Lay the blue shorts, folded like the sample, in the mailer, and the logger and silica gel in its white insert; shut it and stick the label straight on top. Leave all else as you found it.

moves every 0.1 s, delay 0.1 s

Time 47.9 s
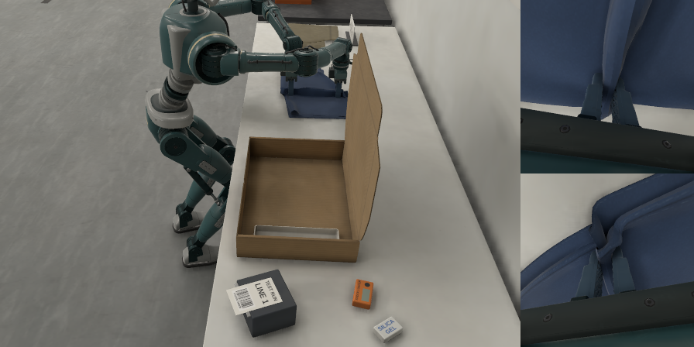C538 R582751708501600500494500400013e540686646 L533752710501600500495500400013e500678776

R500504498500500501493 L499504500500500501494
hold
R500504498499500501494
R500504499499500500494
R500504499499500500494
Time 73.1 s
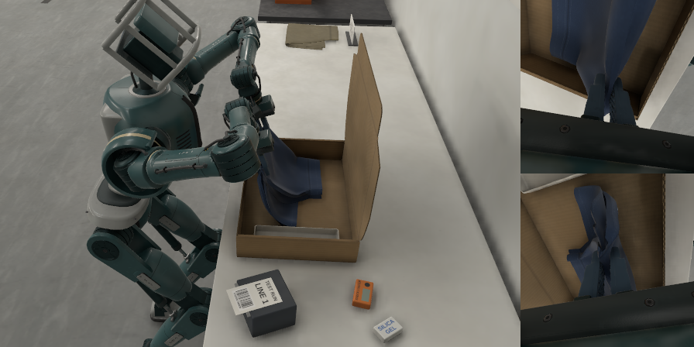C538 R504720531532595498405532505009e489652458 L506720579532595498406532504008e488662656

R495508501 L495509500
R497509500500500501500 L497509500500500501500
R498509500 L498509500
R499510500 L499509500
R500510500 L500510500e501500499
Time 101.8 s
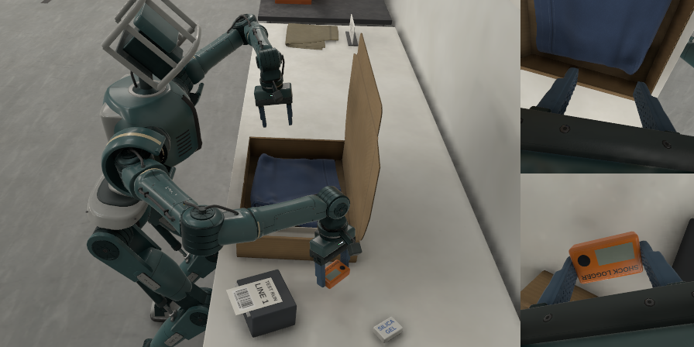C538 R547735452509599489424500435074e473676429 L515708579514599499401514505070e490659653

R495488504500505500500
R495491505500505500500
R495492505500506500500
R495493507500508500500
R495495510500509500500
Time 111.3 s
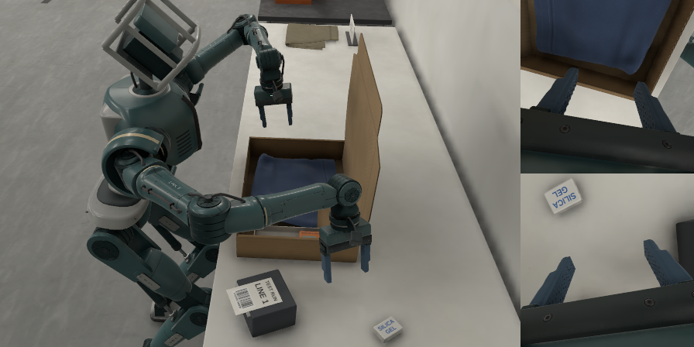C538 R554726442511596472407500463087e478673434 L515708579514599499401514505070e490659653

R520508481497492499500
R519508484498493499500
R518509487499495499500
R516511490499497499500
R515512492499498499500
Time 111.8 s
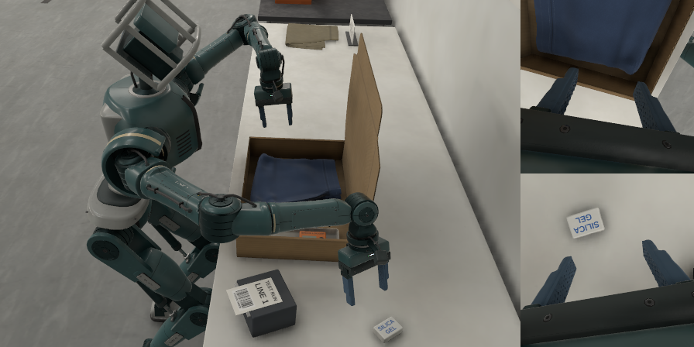C538 R565730432516594471413499451084e483676438 L515708579514599499401514505070e490659653

R515514492
R514515493500498500500
R512515494500498500500
R510512496500498499500
R508509498
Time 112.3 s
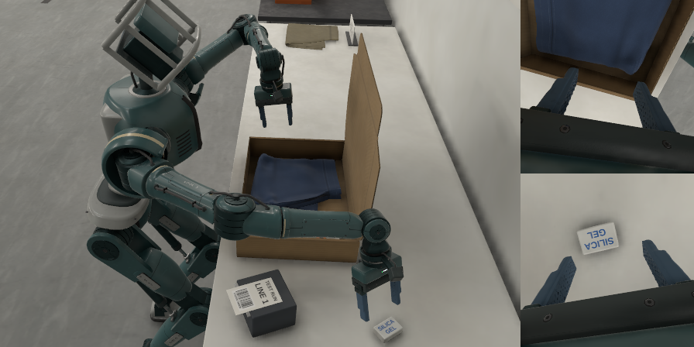C538 R573738427517594471415500448084e489681445 L515708579514599499401514505070e490659653

R504505499
hold
hold
R502504499500500501500
R504508497501500501500
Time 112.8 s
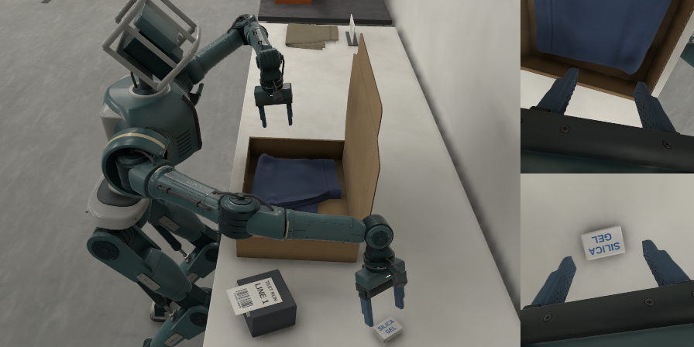C538 R575741427518594471415500447084e491683447 L515708579514599499401514505070e490659653

R504512497
R504513497501500501497
R504512498502500501500
R504511498
R502509498
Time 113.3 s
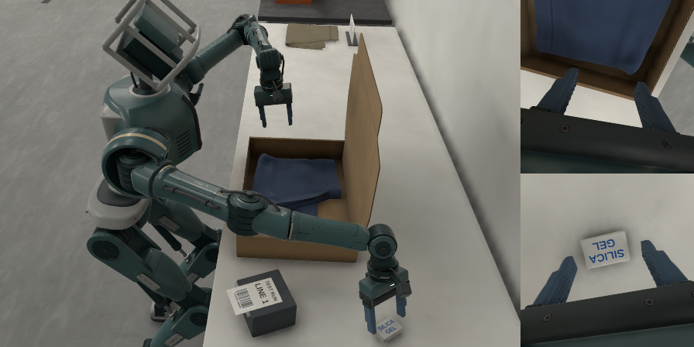C538 R578746425517595474415500447081e495687455 L515708579514599499401514505070e490659653

R501507499500500501500
R500506499
R500506501e504505512
R499503499501500500500e502503507
hold
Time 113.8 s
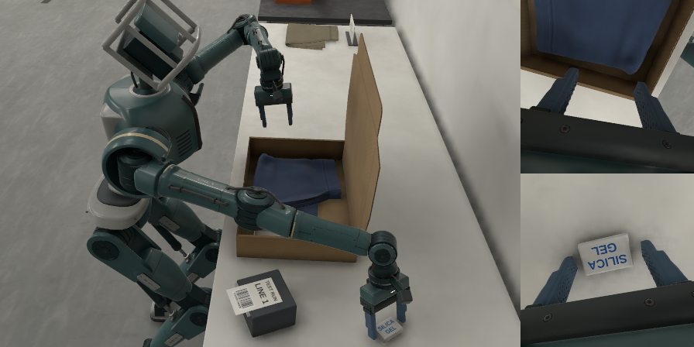C538 R578751425516595474415500447081e499691463 L515708579514599499401514505070e490659653

R499501500
hold
R499501500
hold
R500501500e501501503
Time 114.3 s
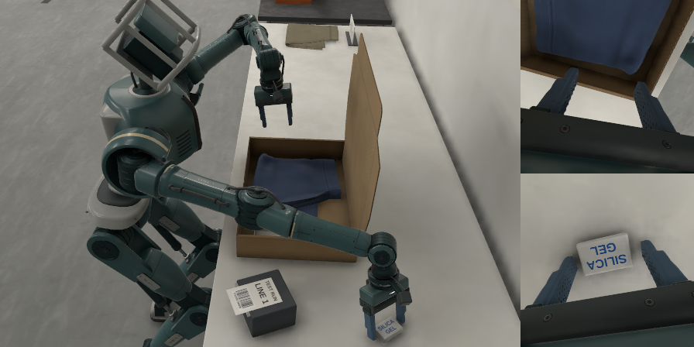C538 R578751425516596475415500447081e499692463 L515708579514599499401514505070e490659653

Re502502507
R499501501500499501500
R499501500
hold
R500500501
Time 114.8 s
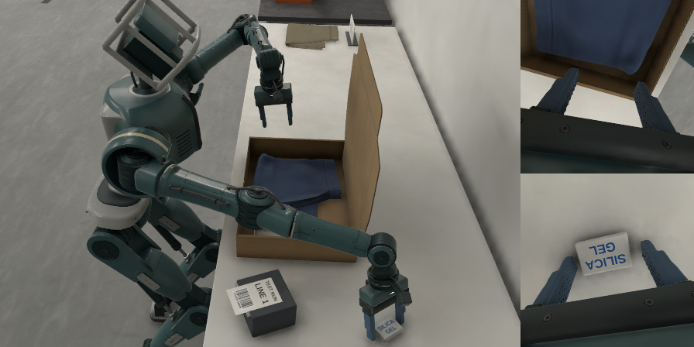C538 R578752425515596475416499446081e499692464 L515708579514599499401514505070e490659653

R500500501
R500501501500500500497
R499503500500500500497
R499503500
R499502500
Re500503502
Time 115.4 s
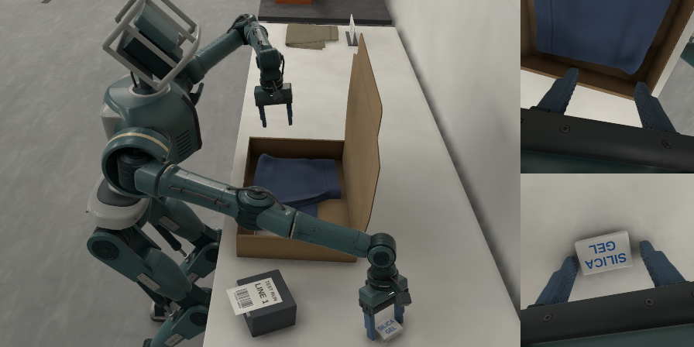C538 R578752425515596475416499446078e499692464 L515708579514599499401514505070e490659653

Re501503505
Re502504506
Re502504506
Re502504506
Re502502506
Re502502506
R499502500500500501492e502501505
Re501501503
hold
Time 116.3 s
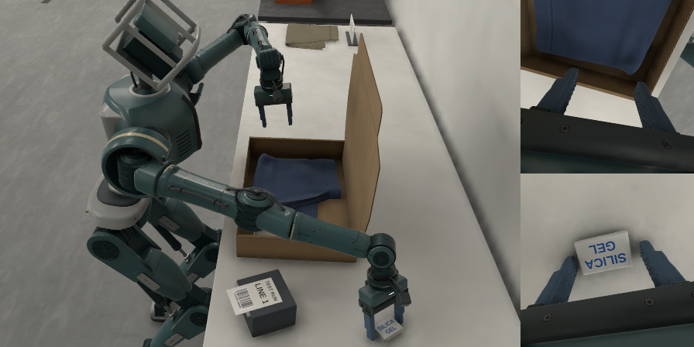C538 R578752425515596476416500447075e499692463 L515708579514599499401514505070e490659653

hold
hold
R498502499499500501465
hold
R498502498
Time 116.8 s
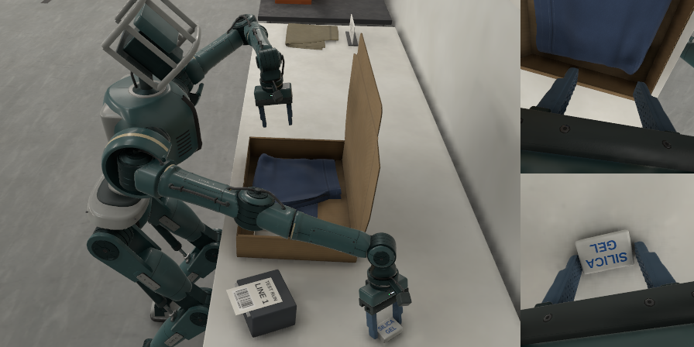C538 R578752426515596475416500446061e499692463 L515708579514599499401514505070e490659653

hold
hold
R499502499500500501490
R499502499500500501490
R499502500500500501490
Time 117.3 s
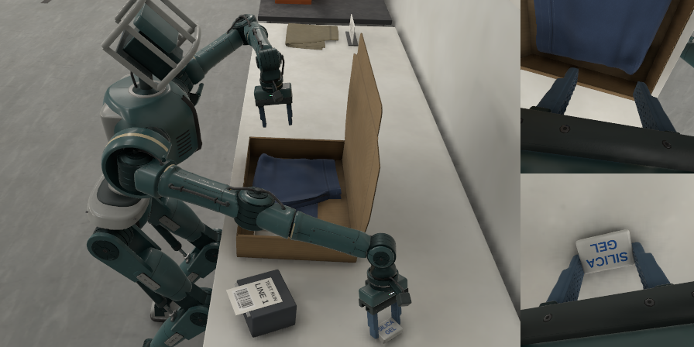C538 R578752425515596476416500446059e499692463 L515708579514599499401514505070e490659653

Re499500497
hold
hold
hold
hold
R499499500e495495490
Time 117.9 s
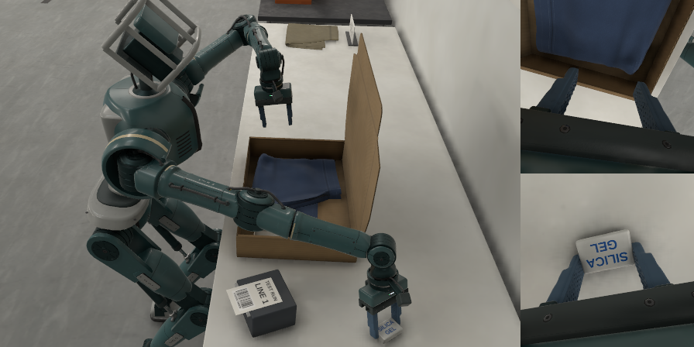C538 R577752425515596475416499446059e499692463 L515708579514599499401514505070e490660653

R498496501e492491484
R497493501500500500500e493490483
R498490502
R497492501
R498495501
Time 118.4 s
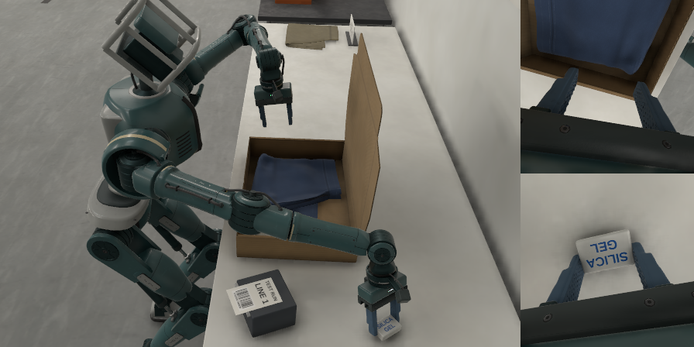C538 R576750426514596475416499446059e496688456 L515708579514599499401514505070e490659653

R499496500
hold
hold
hold
R498496502500501500500
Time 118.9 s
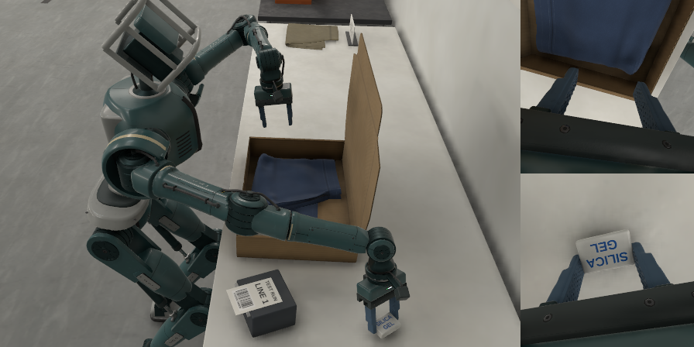C538 R576748426514596475416499446059e495686453 L515708579514599499401514505070e490660653

R495491503500503500500
R493487504500503499500
R490486506500503499500
R488484508500503500500
R486483509500503500500
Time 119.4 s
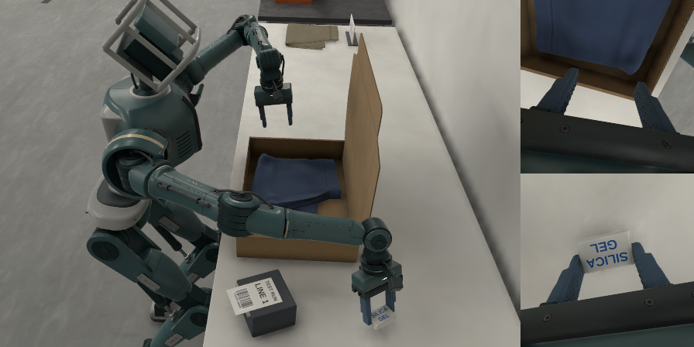C538 R572742428514596474413499450059e490681447 L515708579514599499401514505070e490660653

R485483511500503500500
R484483511501503500500
R483484513501503500500
R482485514500503500500
R482487514500503500500
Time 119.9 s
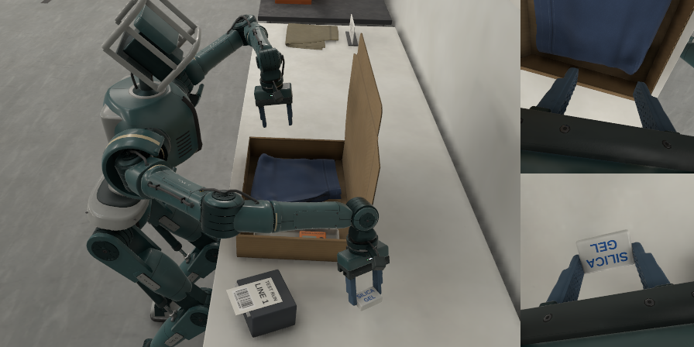C538 R563733435513596474411500455059e483674439 L515708579514599499401514505070e490660653

R482490515500503500500
R480493517500504500500
R478494519501506500500
R476494521501507500500
R474494524500508501500
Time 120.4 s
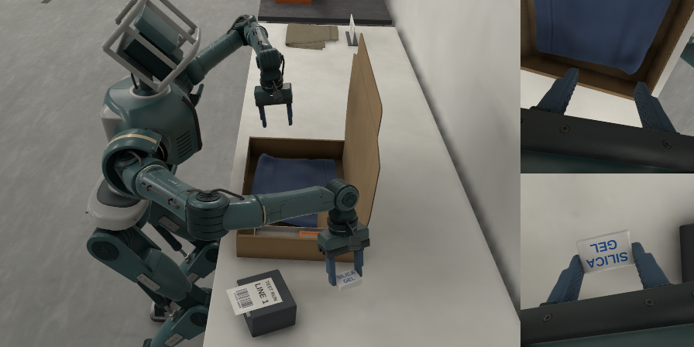C538 R551728444511596473407501463059e476670433 L515708579514599499401514505070e490660653

R473495528500508501500
R472496529500507500500
R472496530501507500500e496493499
R473497530501507500500e498492501
R475498529500507501500
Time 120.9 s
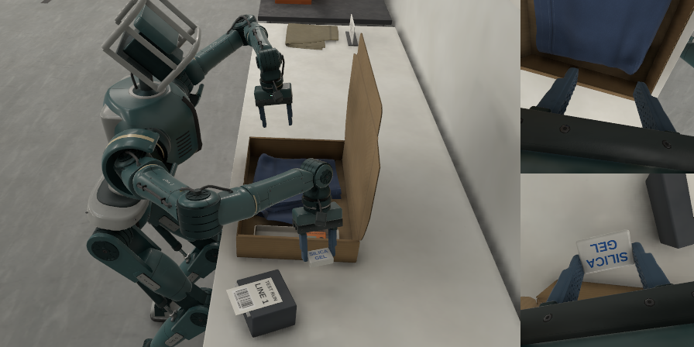C538 R536725460507596472403501477059e472667431 L515708579514599499401514505070e490660653

R477499528500507501500
R480500528501506500500
R481501528501506500500
R482502528500505500500
R483503529500505500500
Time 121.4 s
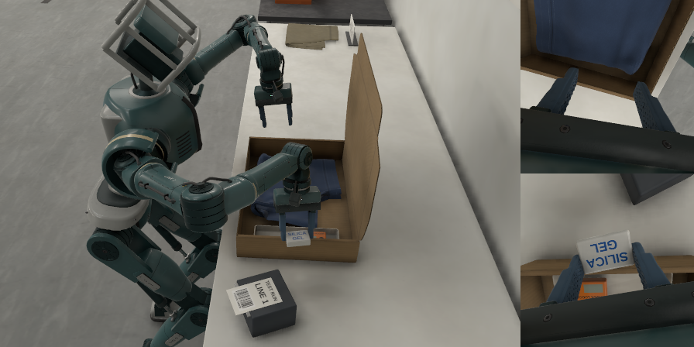C538 R524725475504596471401500489059e474664433 L515708579514599499401514505070e490660653

R483504529500505500500
R484504528501505501500e511494513
R486505525501505501500
R489505522500505500500
R492506517500504500500
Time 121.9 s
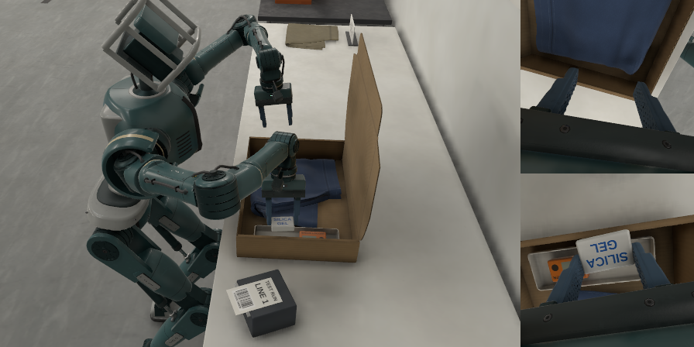C538 R515728490500596471400500498059e481662440 L515708579514599499401514505070e490660653

R494506513500504500500
R497507509501503500500
R499508506
R500510504500501500500
R500511504
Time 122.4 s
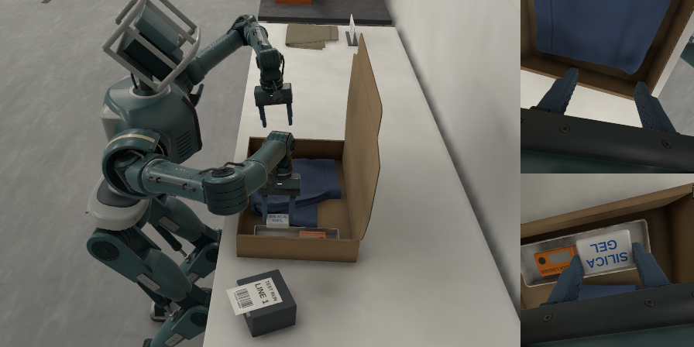C538 R513732495499596471400500504059e485663444 L515708579514599499401514505070e490660653

R500512504
R500514503
R500515503
R500514503
R500513502
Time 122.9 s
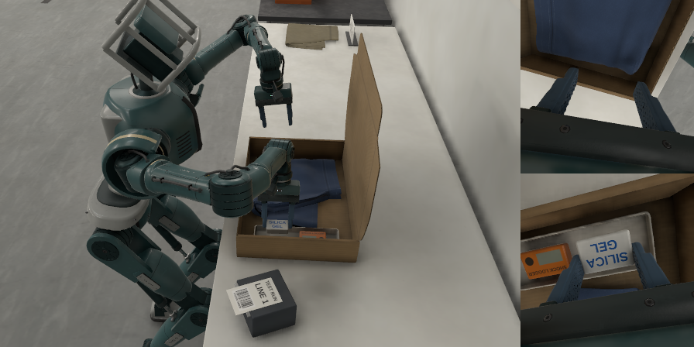C538 R513739497498596471400500504059e487666446 L515708579514599499401514505070e490660653

R500512501
R500510501500501500500
R500508501
hold
hold
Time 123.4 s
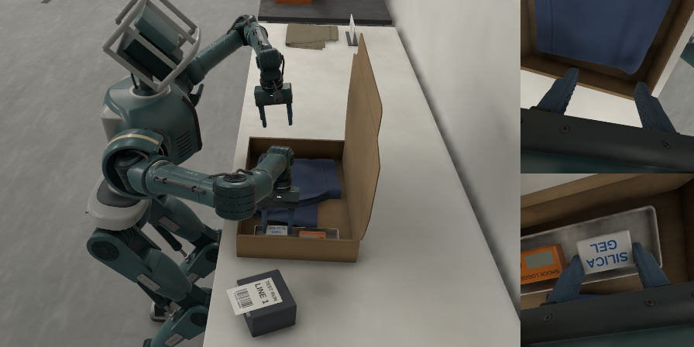C538 R513745498498596471400500505059e489670447 L515708579514599499401514505070e490660653

hold
R500501500
R500503500
R500505500
R500505500
R500505500
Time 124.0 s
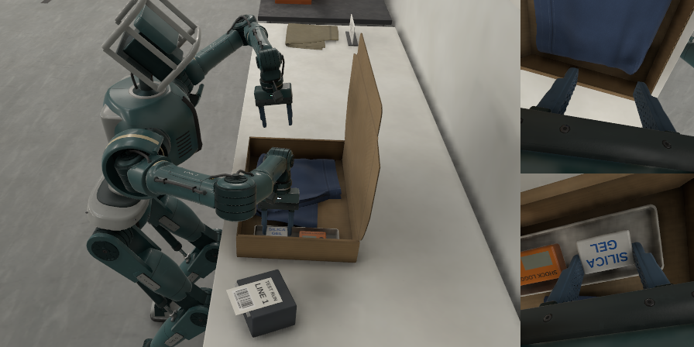C538 R513746498498596471400500505059e489670448 L515708579514599499401514505070e490660653

R500506500
R500506499
R500506499
R500506499
R500505500
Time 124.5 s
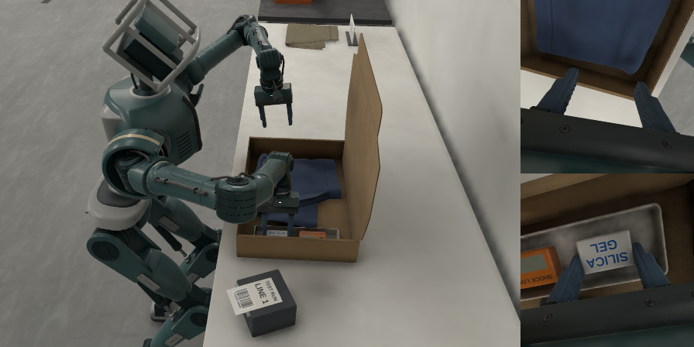C538 R513749498498596471400500505059e490672448 L515708579514599499401514505070e490660653

R500504500
R500503500e501498502
hold
R500503500500500499500
hold
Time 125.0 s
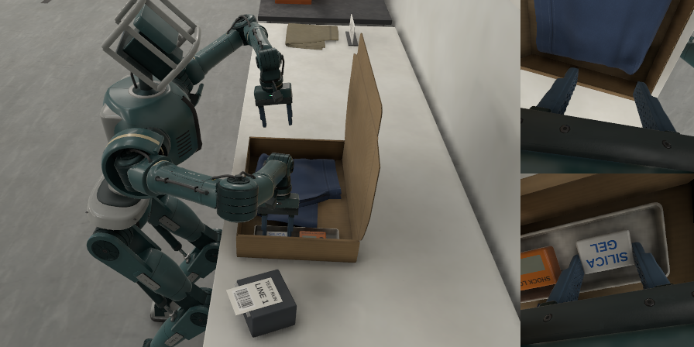C538 R513750498498596471400499505059e490672448 L515708579514599499401514505070e490659653

hold
R500502500500500499508
R500501500500500500510
R500500500500500500507
R499499500500500500506
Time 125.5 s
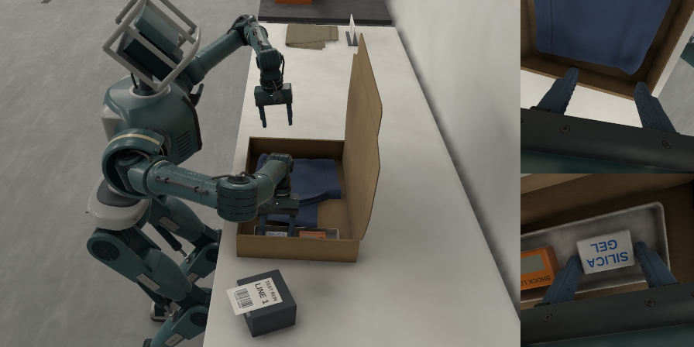C538 R513750498498596470400499505068e490672448 L515708579514599499401514505070e490660653

hold
hold
hold
hold
R500496500501500499500
R500492500502500499500
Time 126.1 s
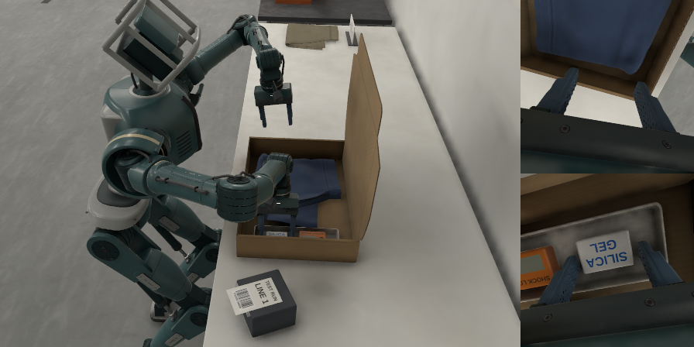C538 R513750498498596471400500505074e490672448 L515708579514599499401514505070e490660653

R500487500502500500500
R501481499502500501500
R500476499502500500500
R500474499502500500500
R500472499502500500500
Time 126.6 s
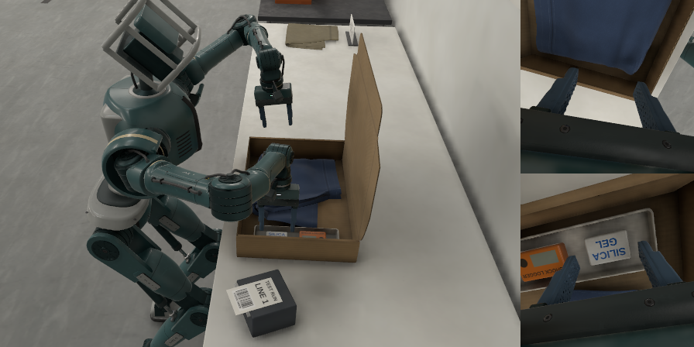C538 R513740498499597474400500505074e487668445 L515708579514599499401514505070e490660653

R500471499
R499472499501500500500
R500473499502501500500
R501476499502501500500
R500481499502500500500e494490499
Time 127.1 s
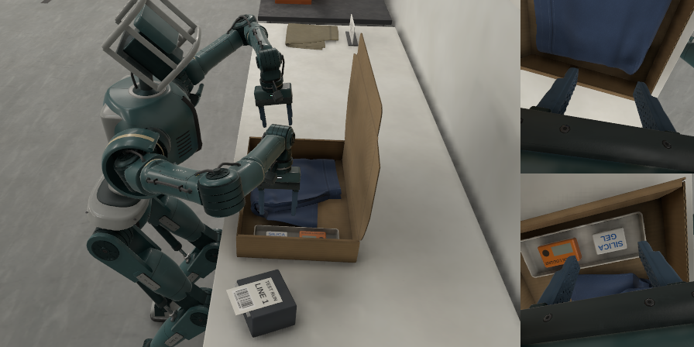C538 R513725497499598478400501505074e483662442 L515708579514599499401514505070e490660653

R500490500
R500497500
hold
hold
R500498500 L500498500
R500494500e501494501 L500493500e500494500
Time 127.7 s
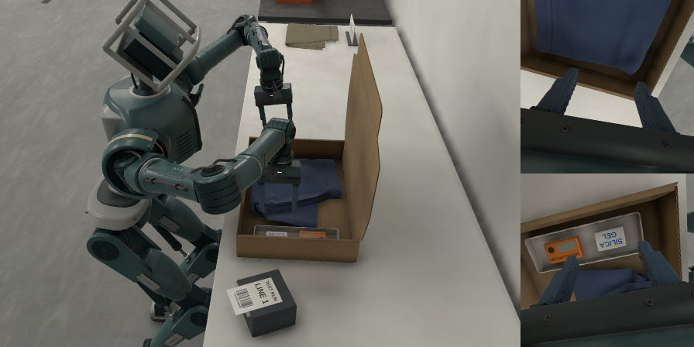C538 R513721497499598479400500505074e481660442 L515708579514599499401514505070e490660653

R500487500e501486501 L500487500e500486500
R500480500e501480501 L500481500e500480500
R500475500e500477500 L500475500e500477500
R500473500e499476500 L500472500e499476500
R500476500e500478500 L500476500e500478500
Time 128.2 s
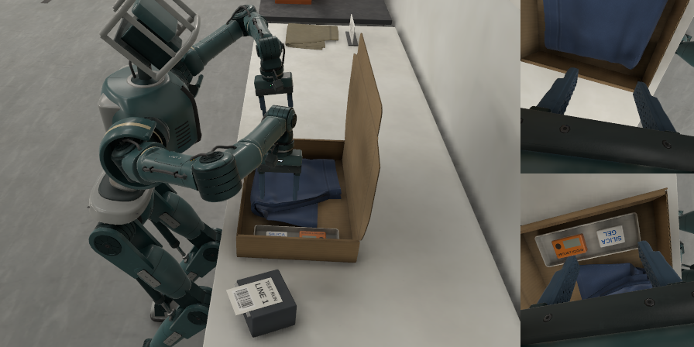C538 R513710497499598479400500505074e481651442 L515698579514599499401514505070e489651653

R500478500e500479500 L500478500e500479500
R500480500e500479500 L500480500e500479500
R500481500e500480500 L500481500e500479500
R500480500e500480500 L500480500e500480500
R500480500e500480500 L500480500e500480500
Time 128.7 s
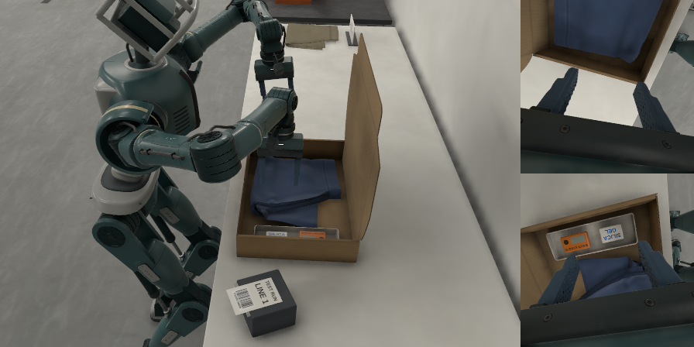C538 R513699497499598479400500505074e481639442 L515686579514599499401514505070e489639652

R500479500e500479500 L500480500e500480500
R500480500e501480500 L500481500e500480500
R500485500e501481500 L500484500e501481500
R500492500e501487500 L500491500e500487501
hold
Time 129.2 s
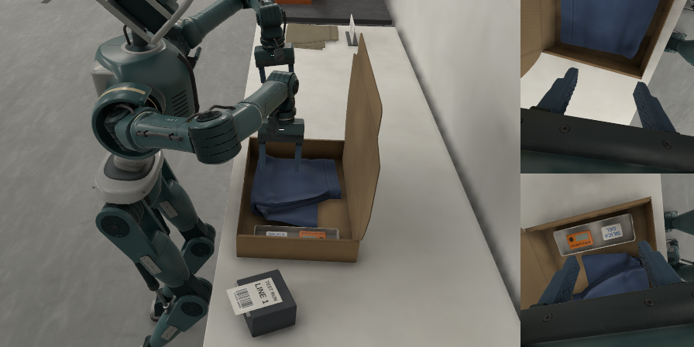C538 R513689497499598479400500505074e481628442 L515676579514599499401514505070e490628653

hold
R500499500
hold
hold
R503495494505501500496 L504497507496499500497
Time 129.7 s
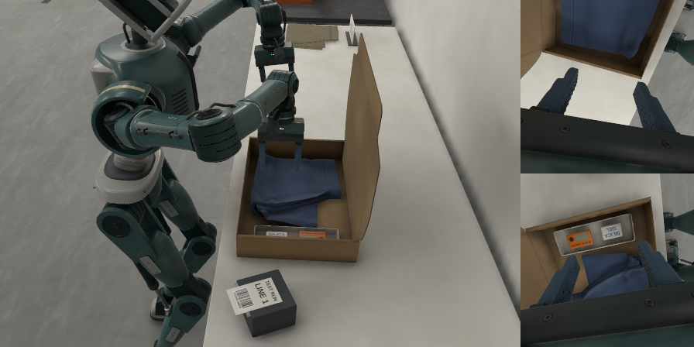C538 R513688497499598479400500505074e481627442 L515676579514599499401514505070e489627653

R507489487511502499492 L509493514491499501493
R510485482513502498500 L513491519489499502500
R511483478513502498496 L516490522490499502497
R514480475513502498500 L519489526490499501500
R516479473513502499496 L520488528490498501497
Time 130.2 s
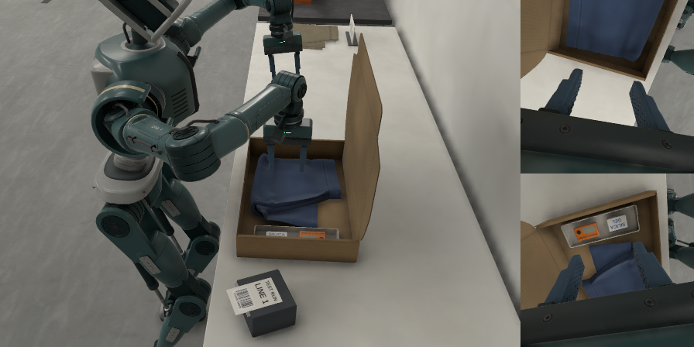C538 R518681488502600500400502509062e472631432 L522671588512598483401512501060e482633662

R517478473512502499500 L521488529490498501500
R518479473512502498496 L523488529490499501496
R519480474513502498500 L524488527490499502500
R519482476513502499496 L523489524490498502497e495503504
R519485480512502499500 L523491520490498501500e497500502
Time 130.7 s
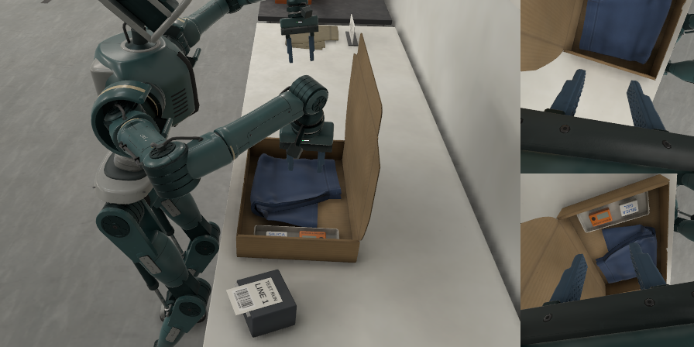C538 R528669474505597524401502513050e463635425 L534665604510593464400509496050e475638669

R520487484512502498500 L522492517491499501500
R521490487510502498500 L522493514492499501500
R521492489509502499500 L522495511493499501500
R522493491508502499500 L523496510493499500500
R524493491508502498500e512497508 L525495509493498500500
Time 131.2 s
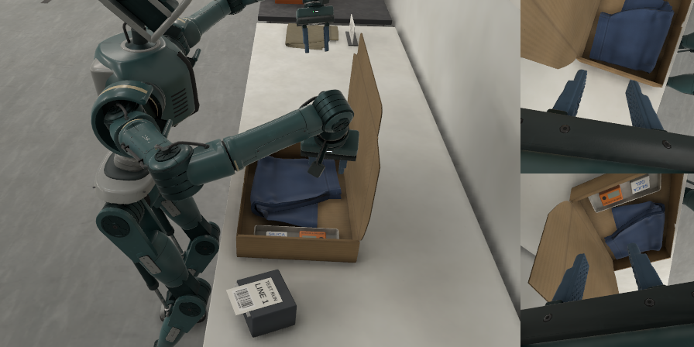C538 R539663466508590544401501517050e465636425 L547661612509586450400506493050e476639668

R525493491508502498500 L526495508493498501500
R525494491508501499500 L526496508493499501500
R524495492509501499500 L525497507494499501500
R523495493509502499500 L524497506494499500500
R521495494508502498500 L521496504493499500500
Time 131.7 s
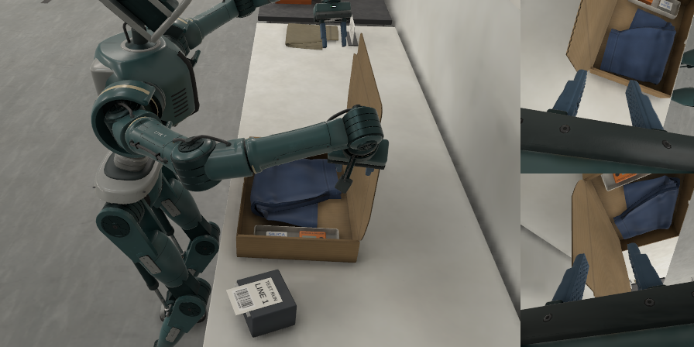C538 R553659461512581558402500519050e474636431 L561659616509579439401503490050e485639662

R520496496508502498500 L519497503493499501500
R517496497508501499500 L517497502493499501500
R513498498508501499500 L513499501494499501500
R507499500 L507500500
hold
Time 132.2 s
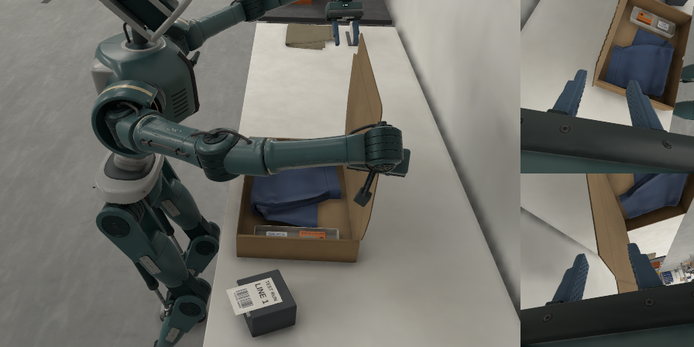C538 R562658459515571569402499522050e483637440 L570658618508571430401500488050e493640654

hold
L500499500
R500501500 L500500499
R501505505 L501505495
R503511510500500500497 L502511490499500500497
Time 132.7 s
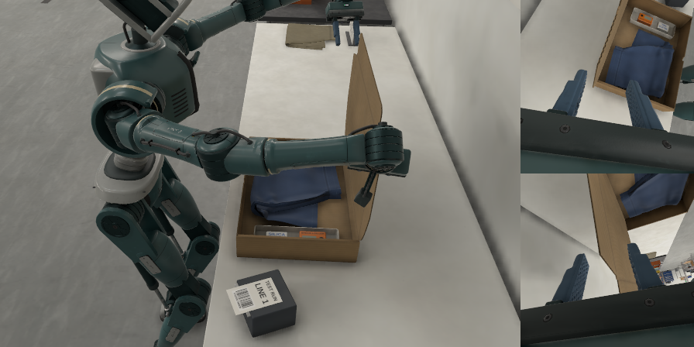C538 R562658459515571569402500522050e484637441 L570657617509571430401500488050e493640653

R504515514500499500500 L503515486499501500500
R505517517 L503517484500501500497e501504500
R505518518500499500500 L503517482
R504517518501499500497 L502517483500501500500
R504516517501499500500 L502517484
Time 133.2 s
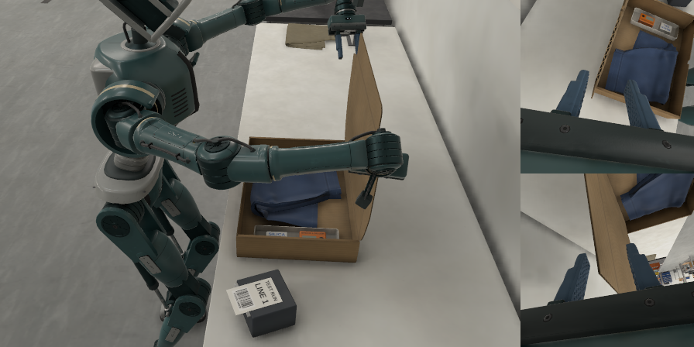C538 R564666468514571569402500520044e484641440 L571666608508571430401500489046e494643653

R504514514500499500500 L503514486500501500496
R502511510 L502510490
R501507507500499500500 L501506494
L500503497
R500501501500500500497 L500501499500501500500
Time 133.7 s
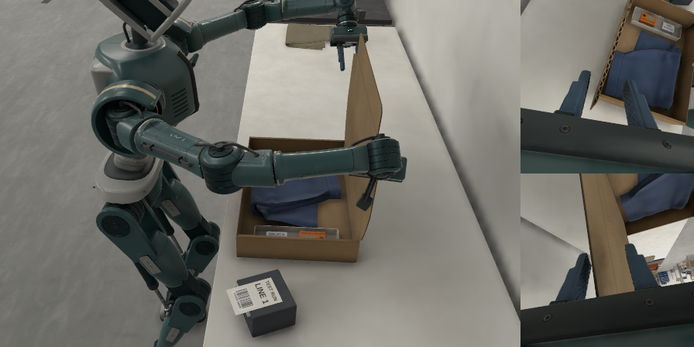C538 R566672474513571569402499519044e485644440 L572672603507571430400500490042e495646652

R500500500500500500497
R500500500500500500494 L500500500500500500493
hold
hold
hold
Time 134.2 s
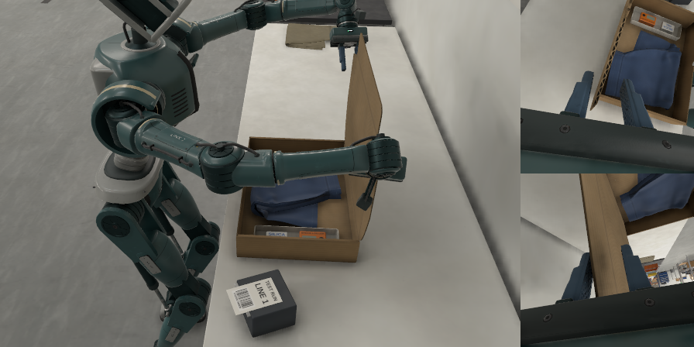C538 R566672474513571569402499519035e485645440 L572672603506571430400500491035e495646652

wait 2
R500500500500500500495 L500500500500500500495
hold
R500500500500500500495 L500500500500500500495
hold
R500500500500500500495 L500500500500500500495
